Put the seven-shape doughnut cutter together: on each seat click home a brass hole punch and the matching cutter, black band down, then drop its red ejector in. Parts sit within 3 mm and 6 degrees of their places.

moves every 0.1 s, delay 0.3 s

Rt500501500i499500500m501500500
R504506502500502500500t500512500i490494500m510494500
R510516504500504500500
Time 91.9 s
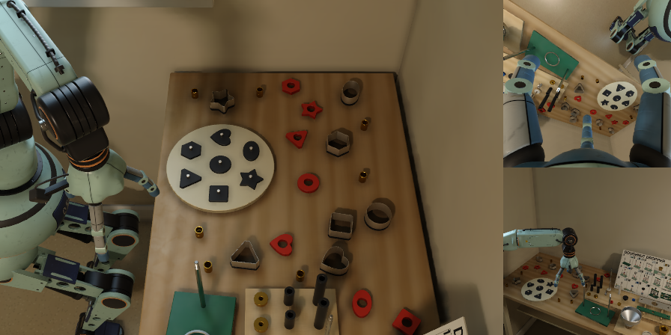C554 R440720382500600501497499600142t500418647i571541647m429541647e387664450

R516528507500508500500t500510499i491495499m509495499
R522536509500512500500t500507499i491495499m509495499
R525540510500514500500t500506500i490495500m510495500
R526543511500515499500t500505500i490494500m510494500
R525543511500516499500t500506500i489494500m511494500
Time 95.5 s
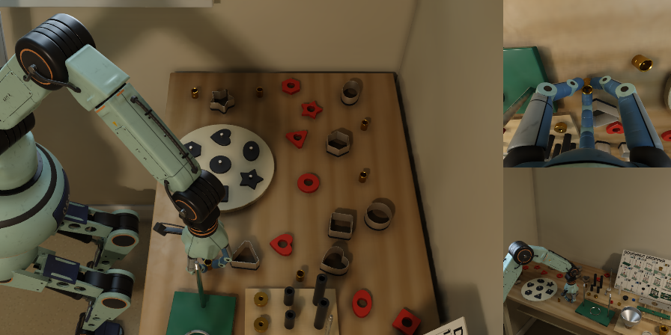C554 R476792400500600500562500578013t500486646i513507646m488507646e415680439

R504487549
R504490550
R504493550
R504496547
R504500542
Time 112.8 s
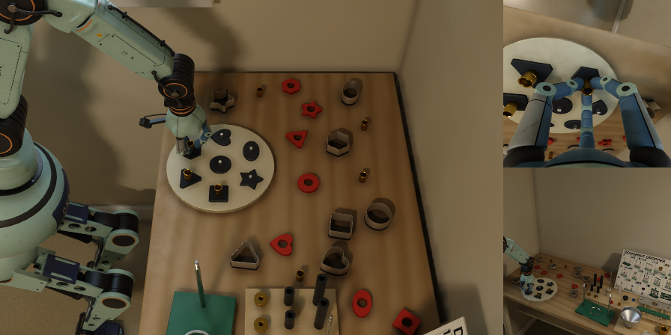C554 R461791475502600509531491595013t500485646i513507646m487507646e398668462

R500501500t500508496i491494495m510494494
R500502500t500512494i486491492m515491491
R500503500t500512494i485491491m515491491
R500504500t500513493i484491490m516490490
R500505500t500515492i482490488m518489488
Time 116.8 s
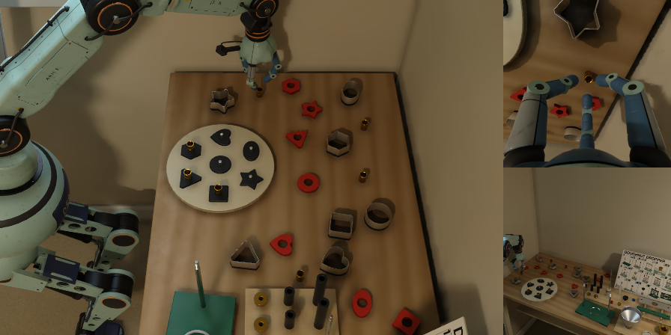C554 R502786526499600499531501595031t500476646i521512647m480512646e430697488

hold
R499503499
R499505497
R499507497
R499510498
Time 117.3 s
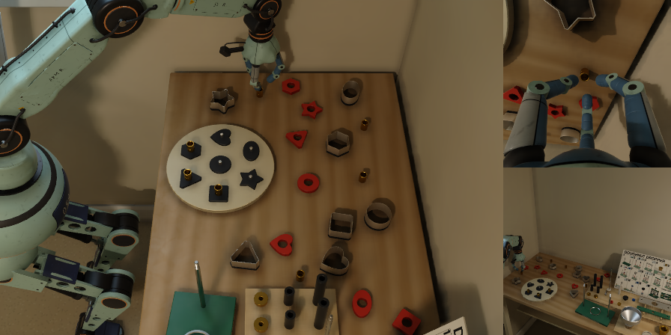C554 R503788527500600500531500595031t500476646i521512647m480512646e430697488

R499513499
R500514499t500505500i495497500m504497500
R500512499t500511500i490494500m509494500
R500508500t500511500i490494500m510494500
R500504500t500502499i496498498m503498499
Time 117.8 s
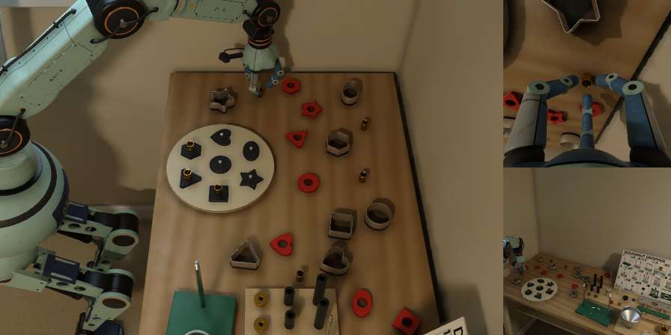C554 R502793526500600500531500595031t500477646i521512647m480512646e431699488

R500502500t500505497i493496495m507496496
Rt500508496i489494494m510494494
Rm510495495
hold
Ri491495495
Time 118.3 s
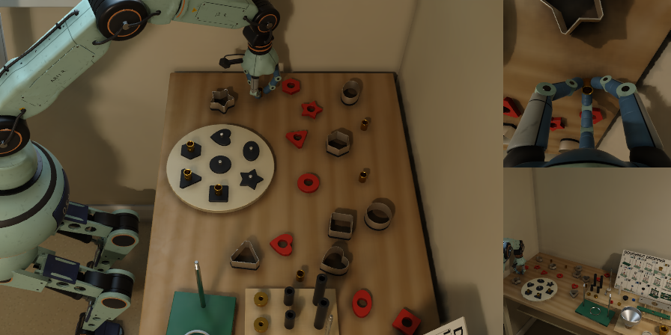C554 R503796525500600500531500595014t500485646i513507646m487507646e432700489

R500499500
R497491496
R494481490
R487478478
R480480467
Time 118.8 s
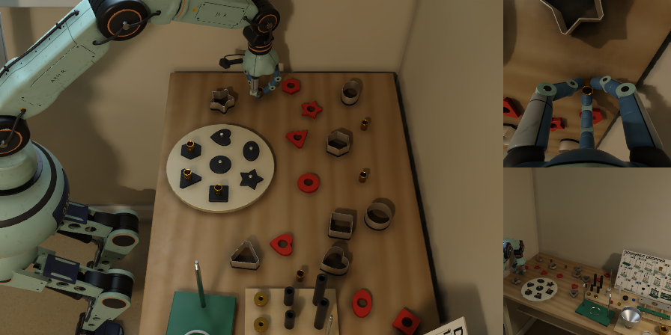C554 R502796525500600500531500595013t500486646i512507646m487507646e431698488

R477484461
R475488458
R475492458
R475494458
R477497462
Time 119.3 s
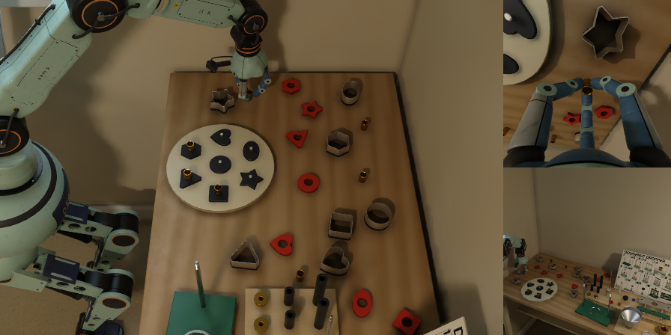C554 R493786509501600500531499595013t500486646i512507646m487507646e420683477

R480501466
R485506475
R491509484i492494495
R496507493
R499502498
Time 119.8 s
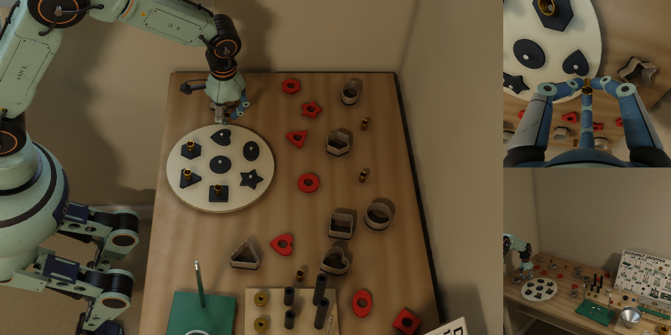C554 R481784488501600501531499595013t500486646i512507646m487507646e410674468

hold
hold
Rt500509495i489493494m512493493
R500502500t500516491i481488488m519489487
R500505500t500518490i478486485m522487485
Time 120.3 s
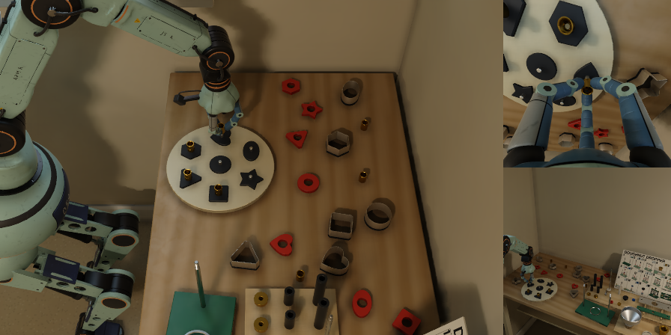C554 R479787486500600500531500595013t500486646i513507646m487507646e410674468

R500506500t500518490m522487485
R500505500
R500505500
R500505500
R500505500
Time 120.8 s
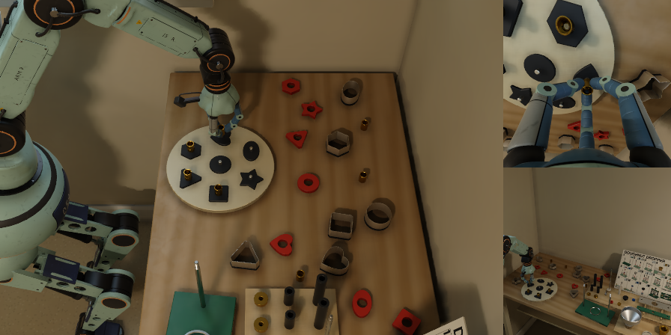C554 R479789486500600500531500595011t500486646i512506645m488506645e411675468

R500505500
R500505500
R500505500
R500506500
R500508500
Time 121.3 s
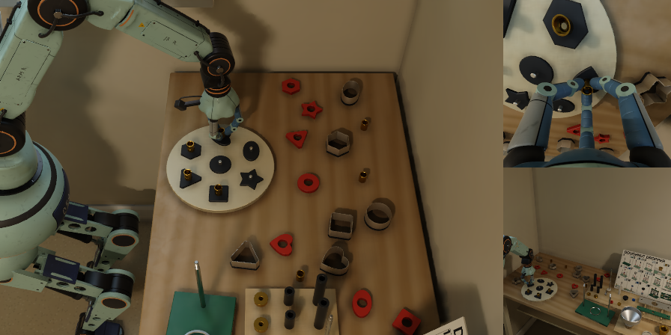C554 R479791486500600500531500595011t500487645i512506645m488506645e412676468

R500510500
R500510500
R501500500i477488485m522488485
R500500500
R500502500
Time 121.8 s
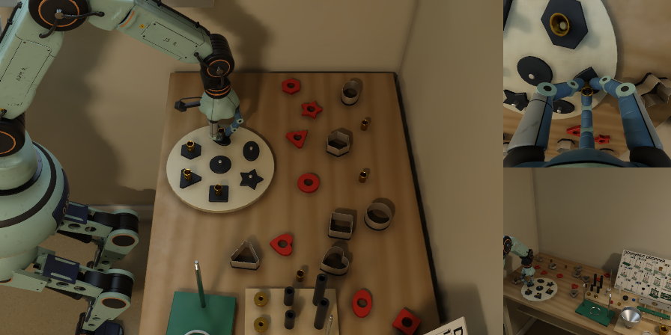C554 R479792486501600500531500595011t500487645i512506645m488506645e413676469

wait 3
R500501500t500514492i481489488m518490489
R500500500t500506497i492496496m507496496
R500499500t500499500i501500500m499500500
R500496500t500497500i502501500m498501500
R502487501t500496500i504502500m497502500
R507477502t500492500i507504500m494504500
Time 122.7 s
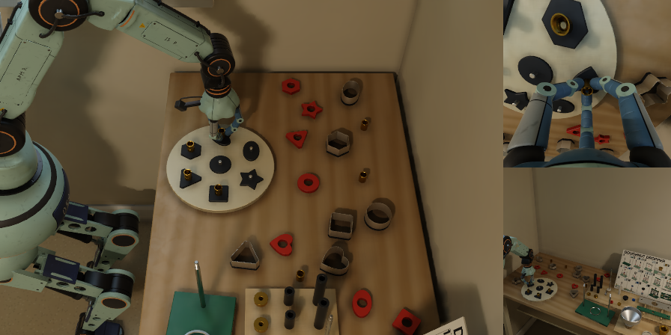C554 R479792486500600500531500595014t500485646i513507646m487507645e412676468

R522478508i507504501
R537485514500499500500t500496501i504503501m496503501
R545492518
R547497518
R548501518
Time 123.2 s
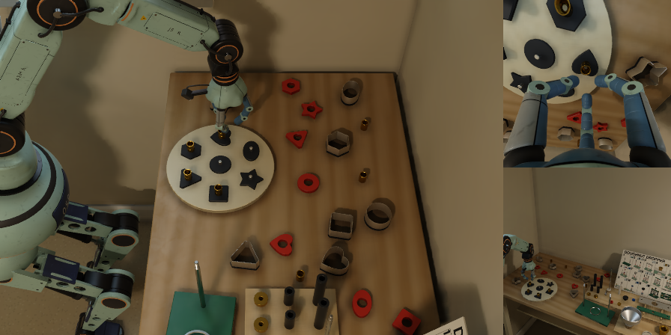C554 R488782489500600500530500595030t500477646i520511646m480511646e415678470

R548504519
R544507517500499499500
R539510515
R528512511
R517513506
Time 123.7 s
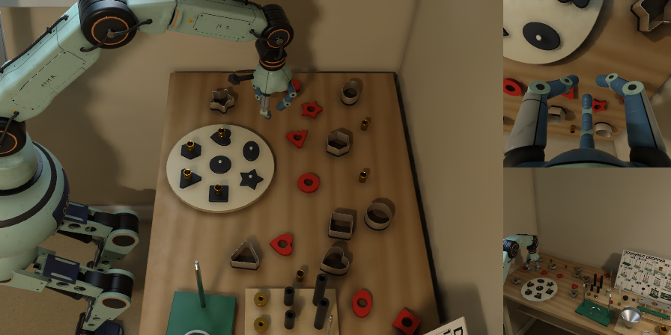C554 R514783499499600500529500596031t500477647i520512647m480511646e433697477

R508508503
hold
hold
hold
B501500500
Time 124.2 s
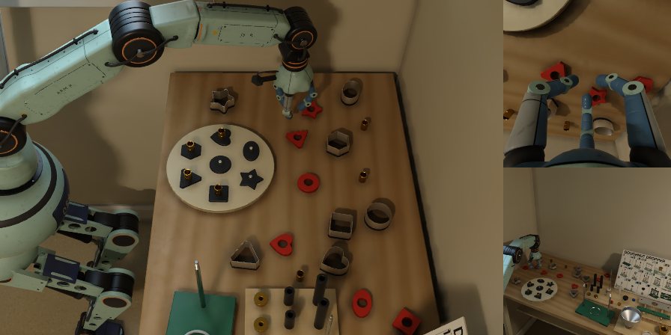C554 R523788503500600500529500596031t500477647i520512647m480511646e440709479

B508500499
B521499499
B536498498
B547497497
B555497496
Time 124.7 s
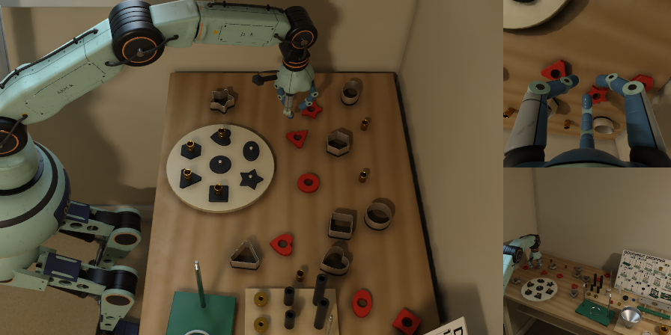C554 R526787503501600500529500596031t500477647i520512647m480511646e444708479

B558497496
B556497496
B549497496
B539498497
B526499498
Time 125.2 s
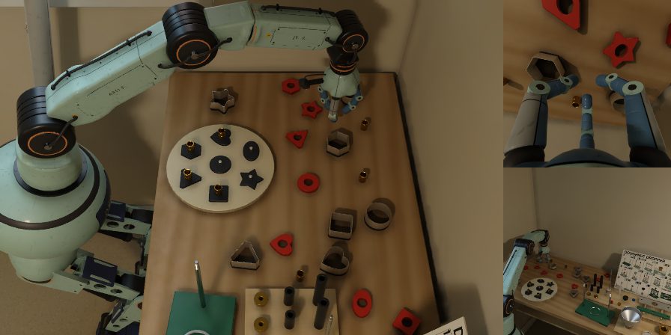C554 R557788499500600500531500595031t500477647i520512647m480511646e474708477

B512499499
hold
hold
hold
hold
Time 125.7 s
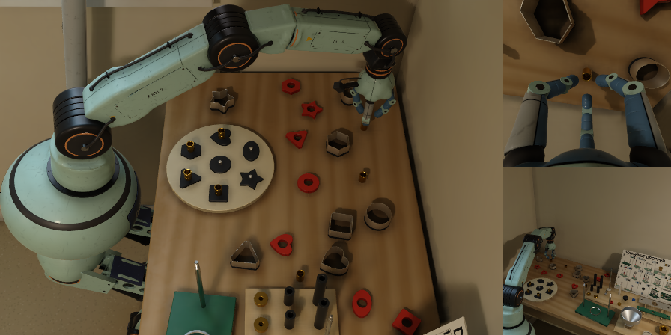C554 R570788498500600500531500595031t500477647i520512647m480511646e487709476

hold
hold
R500507500
R499514499
R499517499
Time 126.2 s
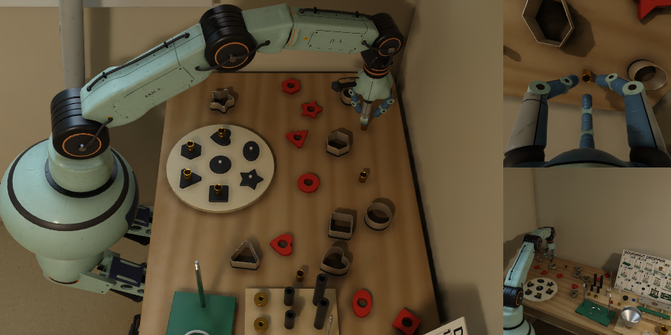C554 R569788498500600500531500595031t500477647i520512647m480511646e486708476

R500515500t500506500i495497500m505498500
R500511500t500512500i490494500m510495500
R500507500t500511500i490494500m510494500
R500504500t500504498i495497498m505497498
Rt500506496i492495495m508495495
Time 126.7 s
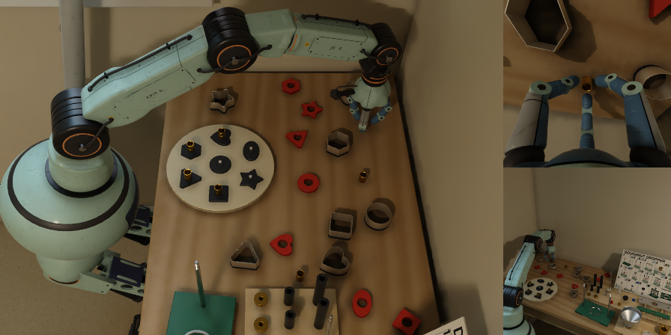C554 R569795498500600500531500595021t500482647i516510647m484510647e487710476

Rt500509495i489494493m510494493
Rt500508496
Rm509495495
hold
R499499500t500507497
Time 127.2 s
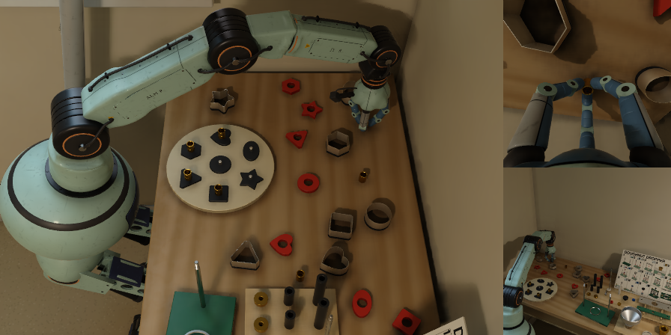C554 R569796498500600500531500595013t500486646i513507646m487507646e488711476

R497489499
R492479497
R476477491
R461483486
R454487483
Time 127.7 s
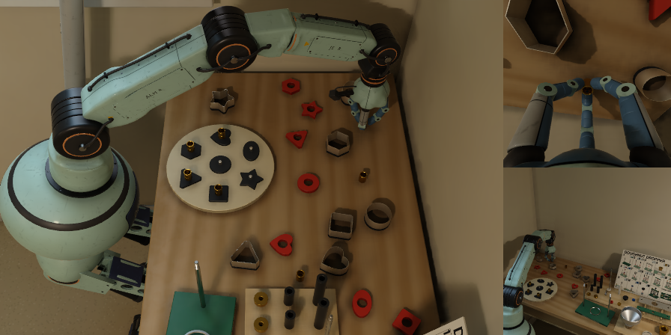C554 R567792497500600500531500595013t500486646i512507646m487507646e485707476

R452491482
R451493482
R451495483
R451496483
R450496482
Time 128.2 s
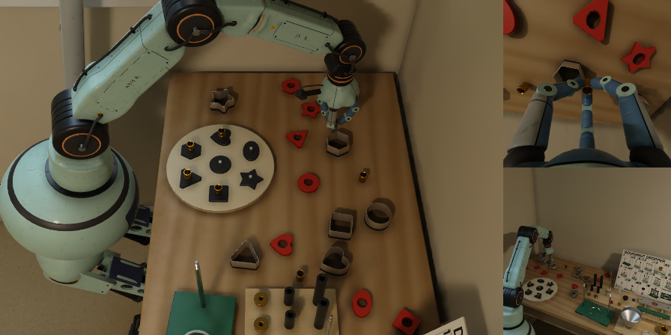C554 R543785488501600500531500595013t500486646i512507646m487507646e467683469

R452496482
R451497482
R451498482i491494495
R451499482
R451500482
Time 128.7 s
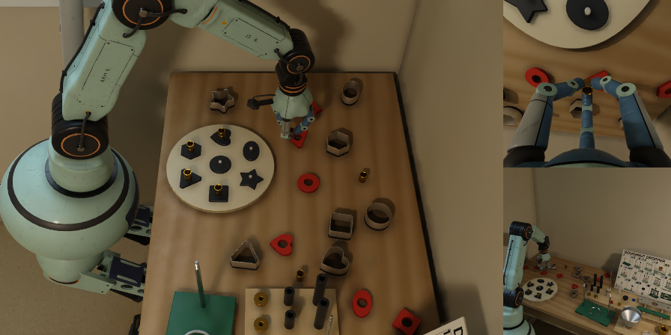C554 R516783478501600500531499595013t500486646i512507646m487507646e446669463

R452501483
R456503484
R460505485
R470507489
R480508493
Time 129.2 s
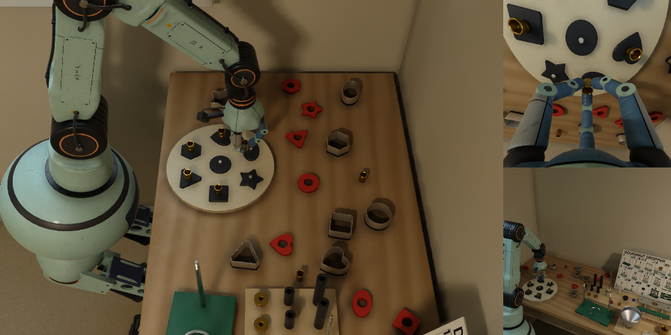C554 R489784468501600500531499595013t500486646i513507646m487507646e425662459

R490506496
hold
R500500500
hold
Rt500510495i488492493m512493493
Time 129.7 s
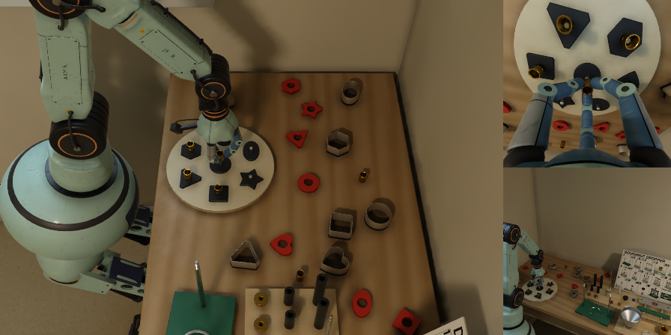C554 R479787464501600500531500595013t500486646i513507646m487507646e419661458

R500502501t500516492i481488488m520489488
R500504501t500519489i477486484m523487485
R500505501
R500505500
R500505500
R500505500
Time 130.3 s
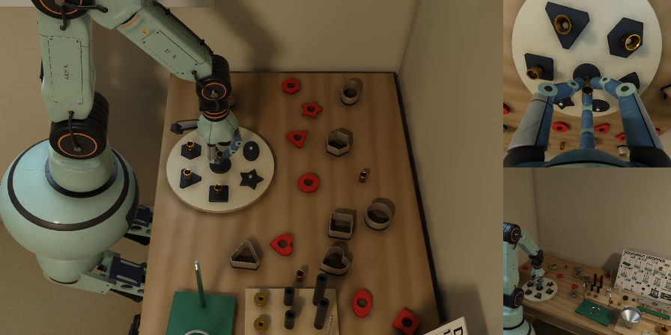C554 R479789465500600500531500595011t500487646i513507646m488507645e421661458

R500505500
R500506500
R500505501
R500505501
R500506501
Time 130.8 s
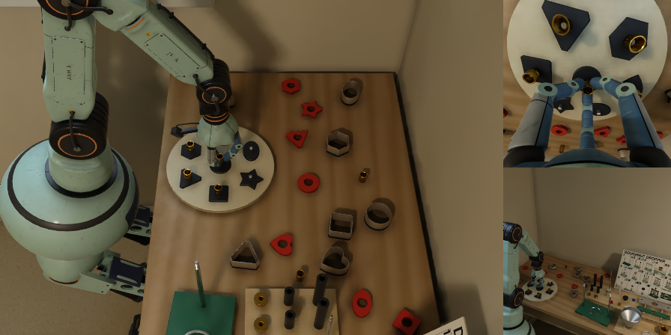C554 R479791464500600500531500595011t500487645i513507646m488507645e423661459

R500508501
R500509501
R501500500
R500500501
hold
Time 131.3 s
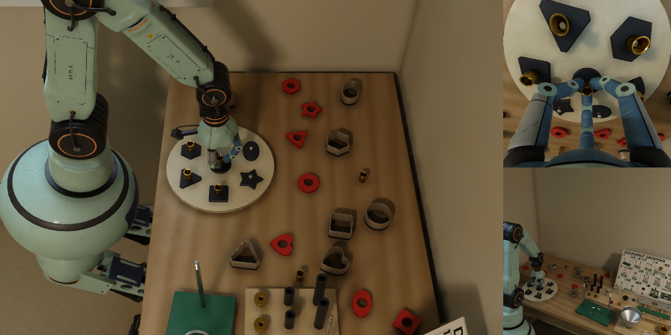C554 R479792464501600500531500595011t500487645i512506645m488507645e424662459

R500501501
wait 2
R500500501t500517491i479489486m521488486
R500499501t500508497i490495495m510494495
R500499501t500499500i501500500m499500500
R500496500t500498500i502501500m498501500
R502487498t500496499i504502500m497502500
R505478492500501500500t500493500i506504500m494504500
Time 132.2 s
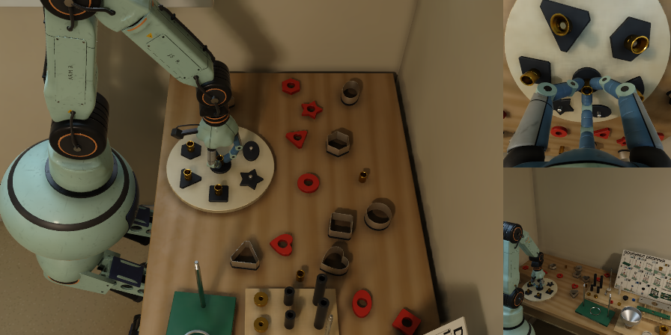C554 R479791464500600500531500595012t500486646i512506646m487507646e424662459

R514480478499505500500t500493500i507505500
R523486464499509500500i505504501
R528492457498511500500i502502501
R528495456498513500500t500499501m499501501
R528498456498514500500
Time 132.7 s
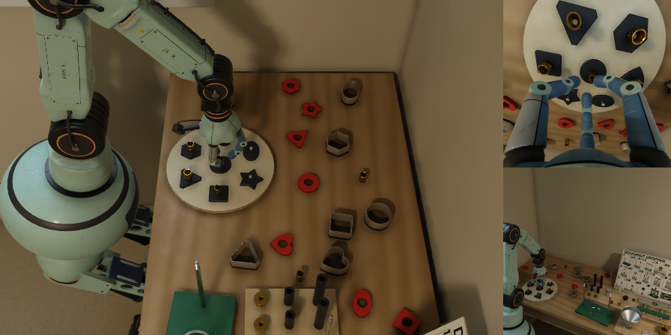C554 R483783458501600499536500593029t500477646i520511646m481511646e421661459

R528499455497515499500
R528500454497515499500
R529501455497515499500
R529502455497516499500
R528503456497515499500
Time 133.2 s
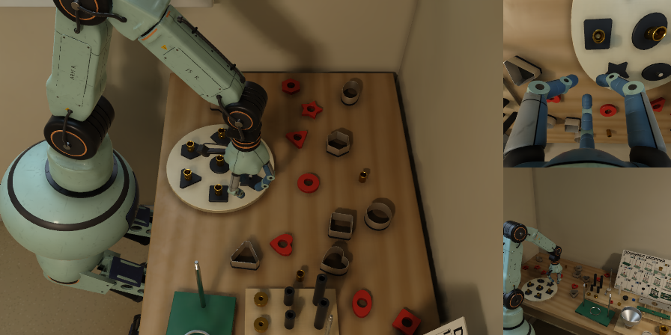C554 R499781433500600497559502581032t500476647i521512647m479512647e436665455

R528504456497514499500
R528505456497513498500
R526507459498511498500
R524509463498508499500
R518511472498504499500
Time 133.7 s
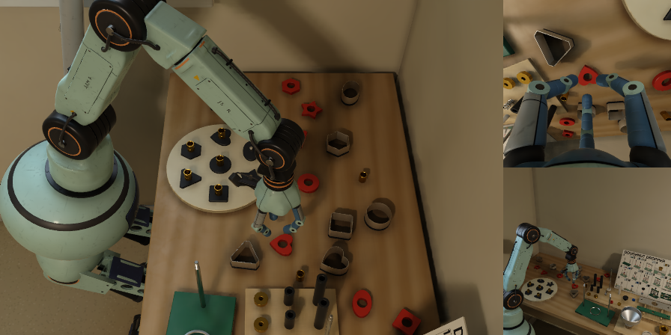C554 R515782409500600493579504561032t500476647i521512647m479512647e452673445

R512511482
R506507492
hold
hold
R500500500
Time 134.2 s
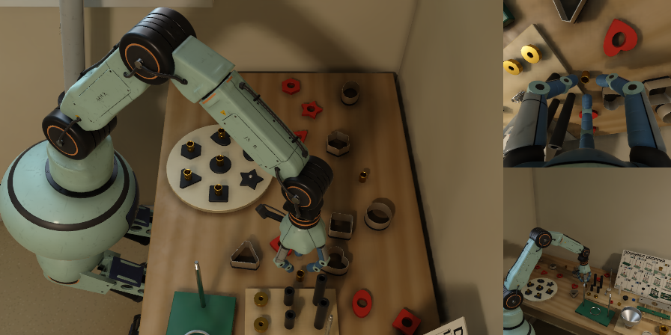C554 R525787393500600491585505553032t500476647i521512647m479512647e461680437

R500502499
R500507498
R499513498
R499516498
R500515499t500507500i495497500m506497500
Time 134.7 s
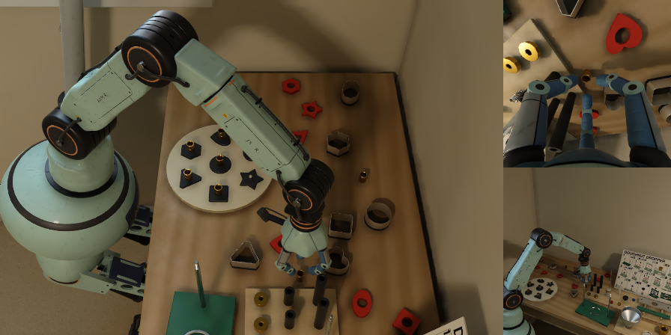C554 R525788393501600491585504553032t500476647i521512647m479512647e461681437

R500511499t500513500i489494500m511494500
R500508500t500510500i492495500m508495500
R500504500t500505498i494496497m506496497
R500502500t500506496i492495495m509495494
Rt500508495i489494494m512494493
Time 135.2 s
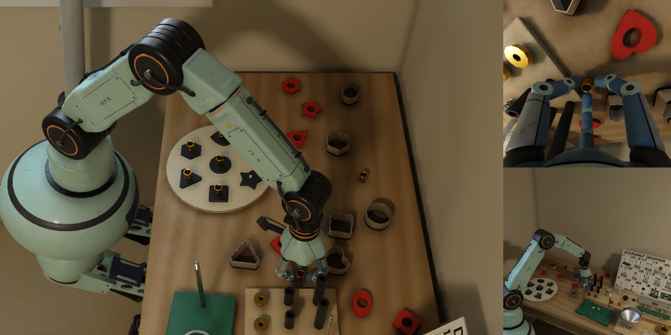C554 R525795392500600491585505553017t500485647i515509647m486508647e464683435

Ri490495495m511494494
hold
Rm510494495
R500499501
R498491505
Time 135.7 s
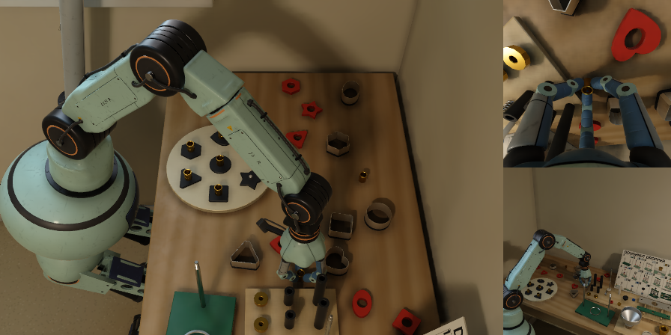C554 R525796392501600491585504553013t500486646i513507646m487507646e464684435

R495483511
R490481524501500500500
R484483535
R482486541
R481490543501501501500
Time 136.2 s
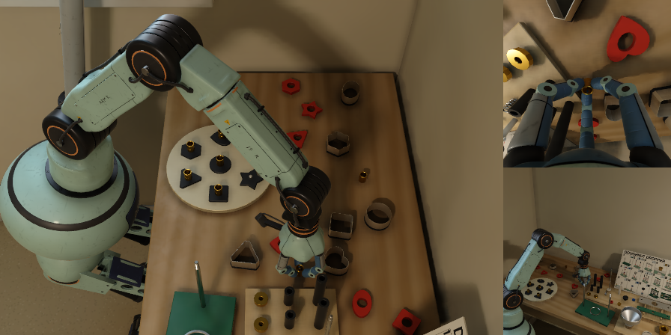C554 R523791396501600491585504553013t500486646i513508646m487507646e460679439

R481492544502501501500
R481493544
R480495545502500500500
R480496545
R481497544502500501500i491493495m511495495
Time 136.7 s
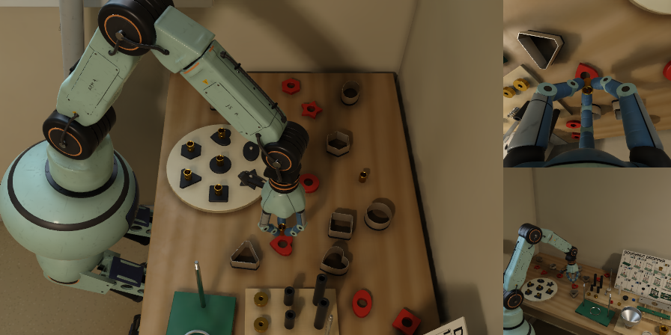C554 R513785419500600492585504553013t500486646i513508646m487507646e447670451

R481498544
R482500541
R484503536502500500500
R489507527
R493509518
